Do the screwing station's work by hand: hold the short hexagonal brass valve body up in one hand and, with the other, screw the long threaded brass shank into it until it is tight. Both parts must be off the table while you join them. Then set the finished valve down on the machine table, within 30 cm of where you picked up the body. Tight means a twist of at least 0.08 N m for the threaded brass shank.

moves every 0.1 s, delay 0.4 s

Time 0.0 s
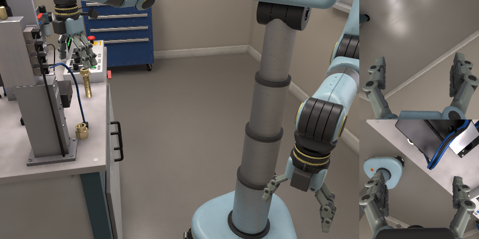C532 R421596483501600500417500555104e467555545 L563632368500600501583500445104e607572434

hold
R500501503500501501500
R500504509499502501493
R500509519498505502500
R501515529497508504487
R501519537496510506500
R500522544495511506492
R500523546495512506500
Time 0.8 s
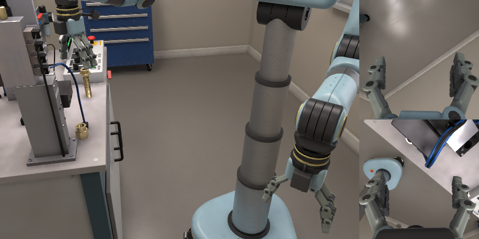C532 R421598487499600499419500559097e467553552 L562633368500600501583500445104e606572434

R501523544495513507495
R501521538495513508500
R501518531495513508497
R501515523495513509500
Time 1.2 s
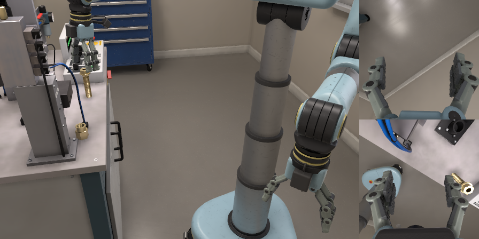C532 R421608505489599494430496572083e466538576 L562633368500600501583500445104e606572433

R501514516496513510500
R501513513496514511500
R501512513496515511496
R501512512497514511500
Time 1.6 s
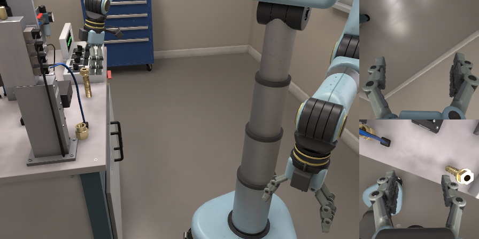C532 R421616519474596491447494584076e463518585 L563633368500600501583500445104e607572434

R500512512497514512500
R500512512496515512500
R500512513496515512495
R501512513497515512500
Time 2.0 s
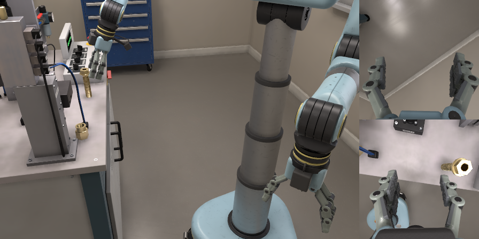C532 R421622524457590493467492594072e470526590 L562633368500600501583500445104e606572434

R501512512497514513500
R501512512497514513500
R501513513497515512496
R501512512496515512500
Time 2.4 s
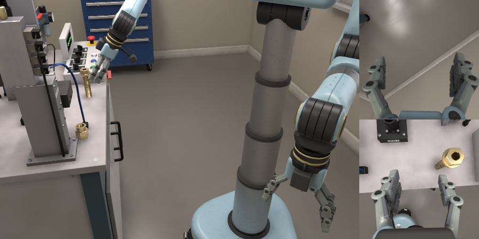C532 R421627530441581499490494599067e483540592 L562633368500600501583500445104e606572434

R501512513496515512500
R501511512497514511500
R501510511498512510497
R501508508498509508500
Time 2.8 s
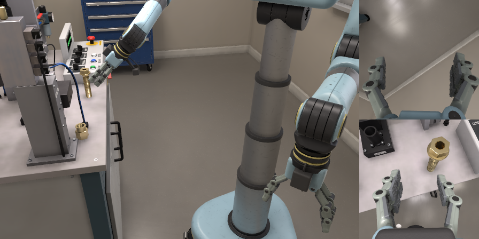C532 R421633535428569509512500599063e496553589 L562633368500600501583500445104e606572434

R502505505499506505500
R501502502499503503500
R500501501
hold
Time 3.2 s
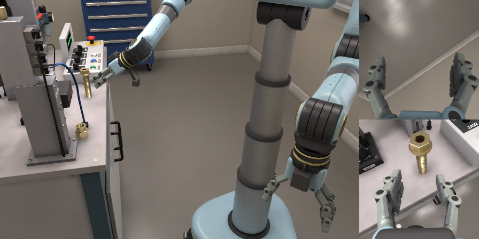C532 R421637539422559519529507596060e504562584 L562633368500600501583500445104e606572434

hold
hold
R498502501
R495504502500501500495
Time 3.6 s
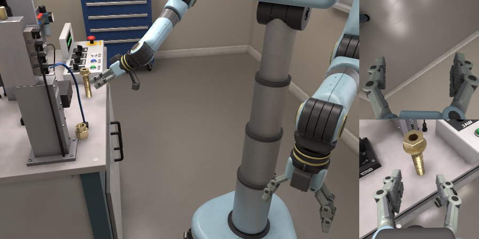C532 R421638540420557521531509595060e506563583 L562633368500600501583500445104e606572434

R490507504
R486511505500501499490
R482514506
R481515507501501500496
R482515507
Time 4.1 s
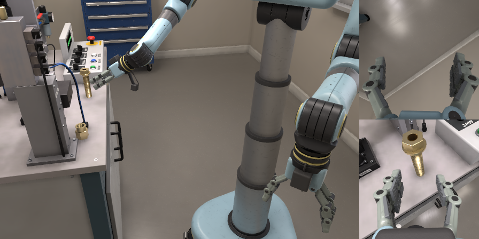C532 R419639541421557522532509594055e505564581 L562633368500600501583500445104e606572434

R483513506
R486510505
R490507504
R494505502
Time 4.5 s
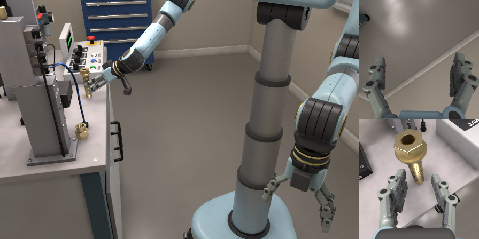C532 R411646543421557523533507594046e501566575 L562633368500600501583500445104e606572434

R497503501
hold
hold
R500499501500500500460
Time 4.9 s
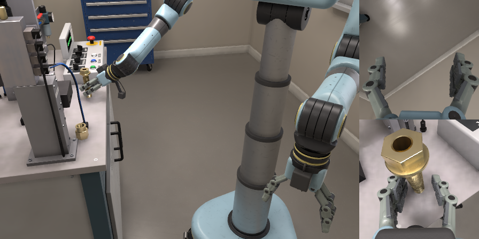C532 R406650545421557523533507594046e498567571 L562633368500600501583500445104e606572434

R500499501500500500460
R500500500500500500460
hold
hold
R500499500
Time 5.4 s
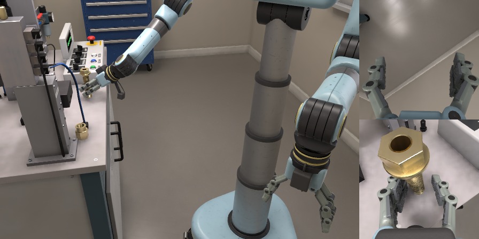C532 R405650545421557523533507594046e498567571 L562633368500600501583500445104e606572434

R500499500499500500461
hold
R500500500500500500500
hold
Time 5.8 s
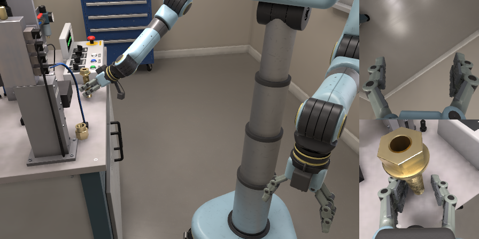C532 R405650545421557523533507594033e498568571 L562633368500600501583500445104e606572434

hold
hold
R501495500500498500500 L499498501500499500497
R503490499500496500500 L497497501501498501488
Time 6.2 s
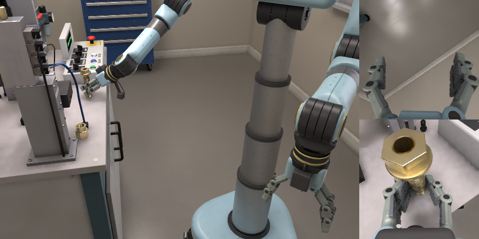C532 R405650545421557523533508594022e498567571 L562633368500600501583500445104e606572434

R505483497500492500500 L494496500501496501500
R508478493500488500500 L492496500501493501486
R514477484500485499500 L489494501502492502500
R518479476501483499500 L488493501502491502481
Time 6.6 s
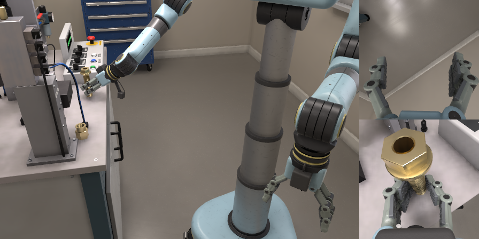C532 R406648545421558521530508595022e498566574 L562632368500600501584501446093e606572433

R523486467501482498500 L488493500502490502500
R527492460501481497500 L487493501502490502484
R530496456502481497500 L487493501503491502500
R531497455502481497500 L487492501503491502493
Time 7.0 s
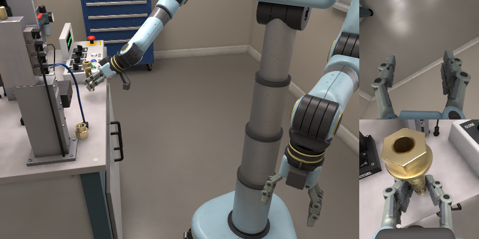C532 R411640539419559504510507599022e499559585 L557630368497600503590504456073e603570432

R531497454502481496500 L487492501503490502500
R532497454501481496500 L487492501502490502500
R532497454501481496500 L487492501502491501500
R531496455502481496500 L487492502503491501500
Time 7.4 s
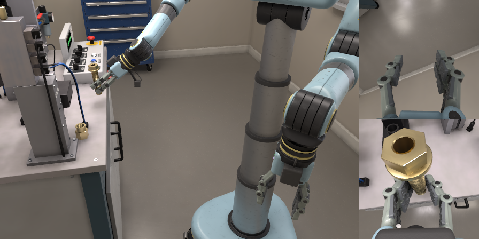C532 R424638521423562484483504598022e505560587 L551627368494600507595508470054e600568430

R529495455502480497500 L487491502503491501500
R528495455501480497500 L487491502503490501500
R526495456501481497500 L487491502503490502500
R524494457502481498500 L487491502503491502500
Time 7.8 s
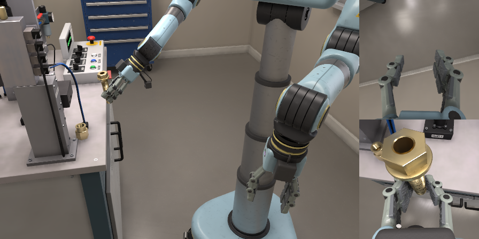C532 R437637502434568467457503590022e511564583 L546623369491599509598510484054e597565428

R523494457503481499500 L488491502504491501500
R522493457502480498500 L487490502504491500500
R522493457502480498500 L487490502503491500500
R521493458502481498500 L487490503503491501500
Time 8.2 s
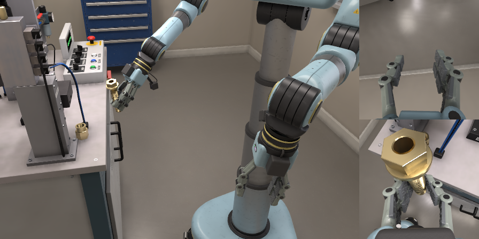C532 R449635484448571453434502575022e516570576 L540620370487598512599513499054e594563427

R522493458502481498500 L487489503504490501500
R523493458502481498500 L488489502504490501500
R522493458502481498500 L488490502504491500500
R522493458502481498500 L488490503504491500500
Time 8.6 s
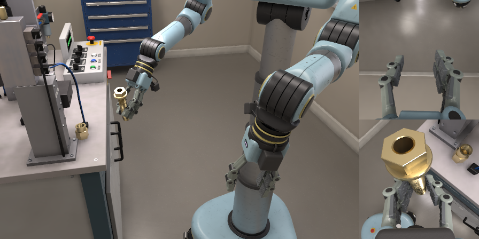C532 R458633466464575444416500554022e518575565 L534616371485598515598513514054e591560425

R522493458502481499500 L487489504504491500500
R522493458503481499500 L487488504504491500500
R523493458503481498500 L488488504504491500500
R523493459502481498500 L488489504504491500500
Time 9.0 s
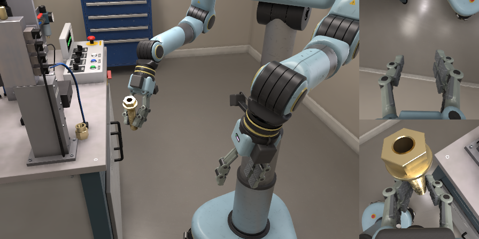C532 R468631448483578439404501528022e520580550 L528611371482597519595512529054e587557423

R522493459502481498500 L488488503504491500500
R522492459502481498500 L488488504504491499500
R522492460503481498500 L488488504504491499500
R522493461503481498500 L488488505504491499500
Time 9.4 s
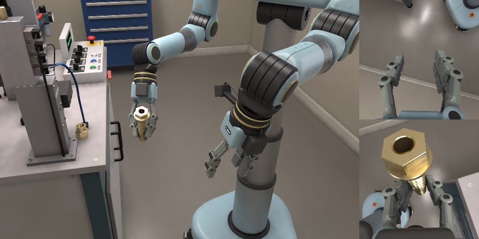C532 R478629430502580441400502500022e521581531 L523606373480595522590509542054e584554422

R522493461502482498500 L489488505504491499500
R521493461502482499500 L489487505504491499500
R521493461503482499500 L489487505505491499500
R521492462503482499500 L489487505505492499500
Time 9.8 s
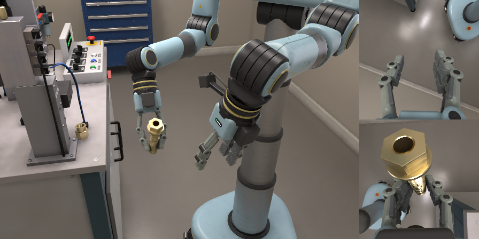C532 R488627413520583448404505472022e519578510 L517601375478594525584505555054e581551421

R519493465502484499500 L490488504504493499500
R515494471502486499500 L492490505503493499500
R510495480501490499500 L494492504503495499500
R506495488500494499500 L496495502502497500500
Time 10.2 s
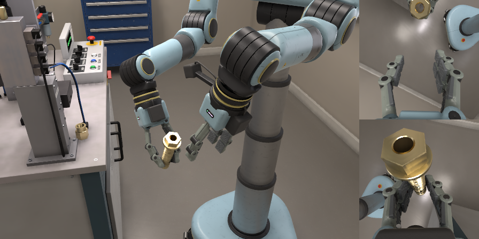C532 R497625396535584459416509447022e515568489 L512596376476593528576500565054e578547420

R503497495 L499498501
R501498499
L501499501
hold
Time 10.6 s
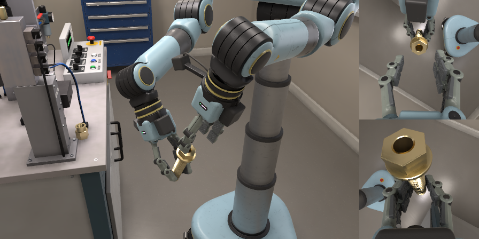C532 R503623386542584467426511434022e510557476 L509593378475592530570496571054e577545420

hold
hold
L500502501
L499505502500500500495
L498508503
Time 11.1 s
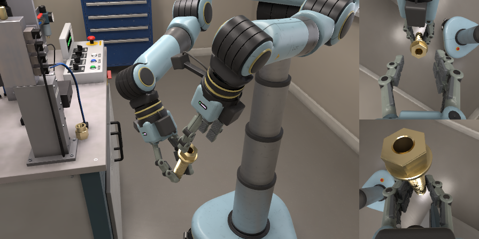C532 R503623386542584467426511434022e510556476 L509593378475592530570496571054e577545420

L497511504500500500495
L497514505
L497514505
L497512504
L497509503
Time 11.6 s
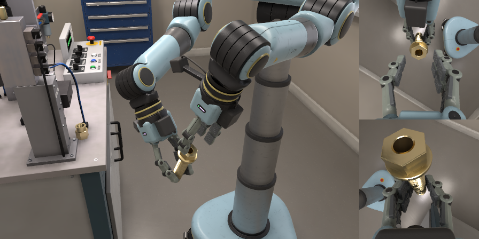C532 R503623386542584467426511434022e510556476 L509596378475592530570496571047e577545420

L498505503
L499503502
hold
hold
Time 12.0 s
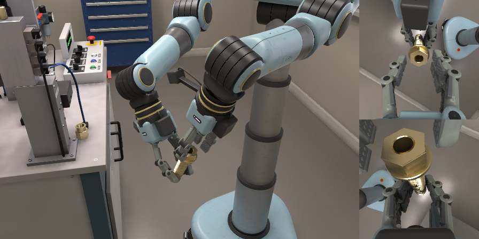C532 R503623386542584467426511434022e510556476 L507602380475592530570495571046e576545420

L501499501500500501460
L501500501500500501460
L501500501500500500460
L500499500500500500463
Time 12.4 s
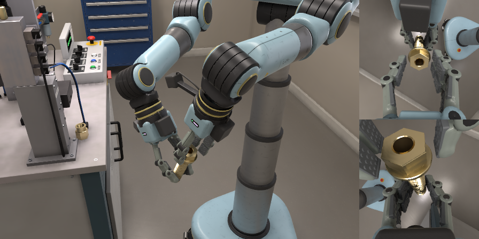C532 R503623386542584467426511434022e510556476 L507603380475592530570496571046e576545421

hold
hold
hold
hold
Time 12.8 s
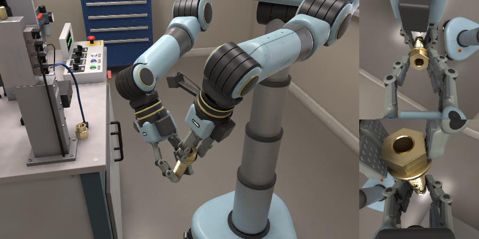C532 R503623386543584467426512434022e510556476 L507603381474592530570496571032e576545421

hold
hold
L501498501
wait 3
R500500500500500500524
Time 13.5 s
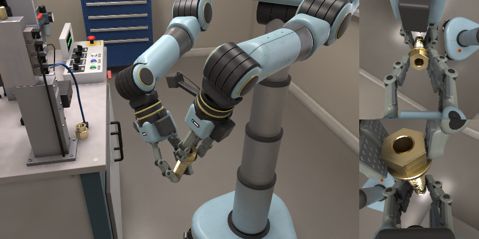C532 R503623386542584467426512434022e510556476 L507603380474592530570496571032e576545421

hold
hold
L500498501500500500500
R500499501
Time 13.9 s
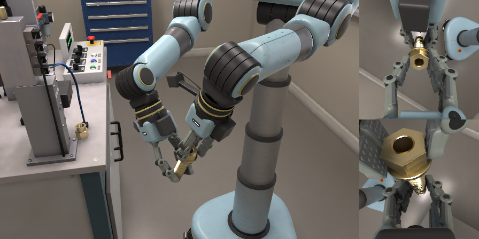C532 R503623386542584467426511434023e510556476 L507603381474592530570496571032e576546421

R499496503
R497491505500500500503
R493484507
R489479510500501500503
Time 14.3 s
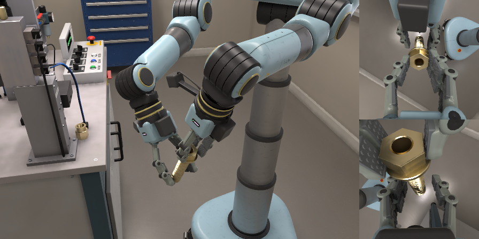C532 R503623386542584467426511434047e510556476 L507603381475592530570496571032e576546421

R487479514499503500500
R486483517499506501500
R486491521498511501500 L500498500500499500500
R487499523497514501500 L501498500501497499500
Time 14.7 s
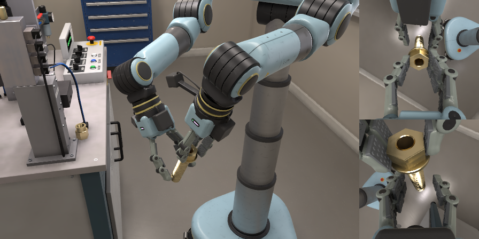C532 R500618388542584467426511434051e510559479 L507603381475592530570496571032e576546421

R488505525496516502500 L501497500502495498500
R487507525496518503500 L501496500502494498500
R487508525496519502500 L501496500502492498500
R487508525496518502500 L501496500502490497500
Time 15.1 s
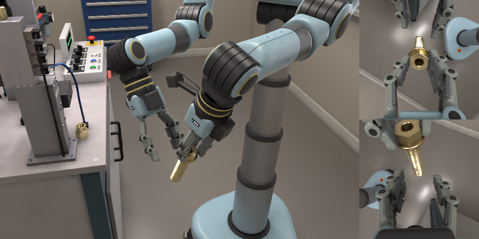C532 R494613396536584460418508444051e513568490 L507603381475592530569496572032e576545421

R487508525496518503500 L501496499503490497500
R487508525496518503500 L501495499503490497500
R487507526496518502500 L502495499503490497500
R487507526495519502500 L502495500503490497500
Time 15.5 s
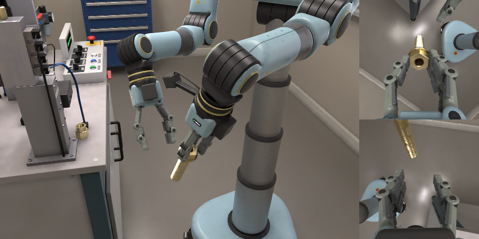C532 R488615406521582447406503467051e519576505 L507602380475592530561491579032e576545421

R487507526495519503500 L501495500503490497500
R487508526496518503500 L501496500502490497500
R487507526496518503500 L501496499502490497500
R486507526496518503500 L501496499503490497500
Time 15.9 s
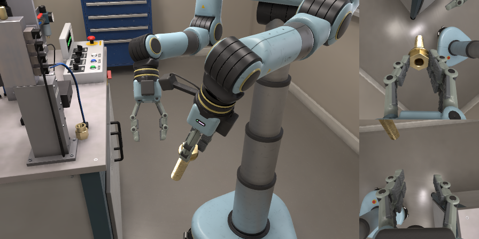C532 R482619417503579439400498494051e525581520 L507600380475592530548484587032e576545421

R487507526496518503500 L501495499503490497500
R487507526496518503500 L501495500503490497500
R487508526496518502500 L501496500503490497500
R486508527496519502500 L501496499503490497500
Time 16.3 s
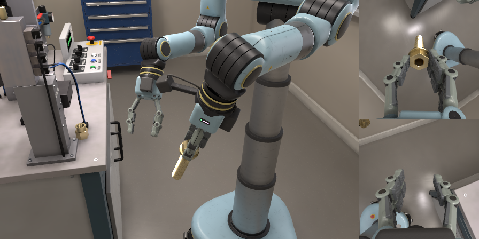C532 R476622428482575436402495522051e530582532 L508599380475592530533479592032e576545421

R485508529496519503500 L501495499503490497500
R484509532497518503500 L502495499503490496500
R482510535497518503500 L502496500503490496500
R481511537496519503500 L501496500502490497500
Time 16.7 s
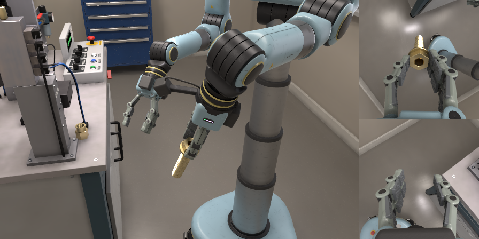C532 R469625439463570439412495547051e535581541 L508598379475592530517474595032e576545420

R480511538496519503500 L501496500502490497500
R480511539497519503500 L501496499503490497500
R479511539497519502500 L501495499503490497500
R479512538496519502500 L501495499503490497500
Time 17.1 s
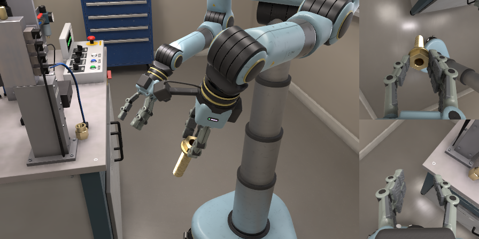C532 R462629453445565448428495569051e536580550 L508596379475592530501469595032e576545420

R477511533497516503500 L501496500503490497500
R476512526498513502500 L501496500503490497500
R474511514499510501500 L501496499503490497500
R473511504500507501500 L501496499503490497500
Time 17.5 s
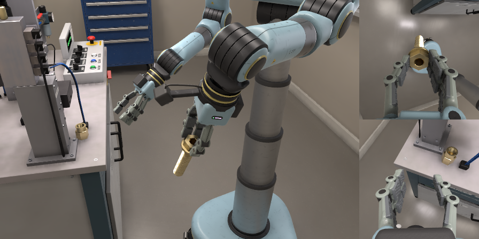C532 R453634469430560461450498587051e534579557 L509595378475592530485466593032e577545420

R473509497 L501496499502491497500
R477507495500501500500 L501496499502492497500
R484504496 L501497500502494498500
R490503497
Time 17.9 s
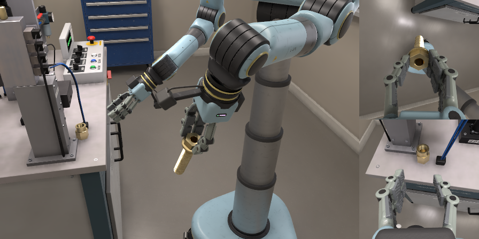C532 R442639478423557472465500594051e526579556 L509594378475592530470463588032e577545420

L501498500500499500500
R499500500 L501498500
hold
hold
